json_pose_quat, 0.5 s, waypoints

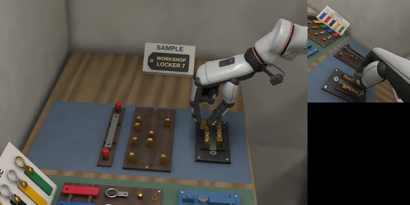R 539 -135 78, 17 5 -98, 94 30 18, 0, tips 22 50 176, 23 80 178, 9 63 90, -14 59 80, -31 59 73. Base. Camera 212 959 799, 34 -79 -51, -91 -41 3
{"arm": {"position": [0.539, -0.135, 0.078], "rotation": [0.054, 0.588, 0.804, 0.074], "gripper": 0.000, "thumb": [0.022, 0.050, 0.176], "index": [0.023, 0.080, 0.178], "middle": [0.009, 0.063, 0.090], "ring": [-0.014, 0.059, 0.080], "little": [-0.031, 0.059, 0.073]}, "base": [0.000, 0.000, 0.000]}

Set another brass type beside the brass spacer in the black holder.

{"arm": {"position": [0.483, -0.114, 0.054], "rotation": [0.047, 0.587, 0.806, 0.070], "thumb": [0.023, 0.061, 0.173], "index": [0.024, 0.071, 0.175], "middle": [0.009, 0.064, 0.089], "ring": [-0.014, 0.060, 0.080], "little": [-0.030, 0.059, 0.073]}, "base": [-0.001, 0.000, 0.000]}
